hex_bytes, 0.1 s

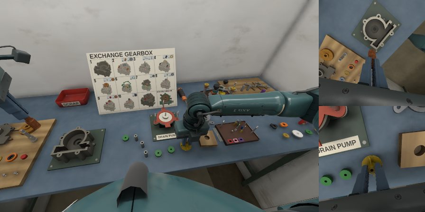R 111 460 256, 0 100 -1, 99 0 16, 15. L -378 253 228, 0 100 1, 55 1 -84, 5. Base. Head -9 45. Camera 1355, 0 70 71, 100 0 0

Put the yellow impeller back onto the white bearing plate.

8607D0738800800800FFA800800800800800800FFF800800800800800
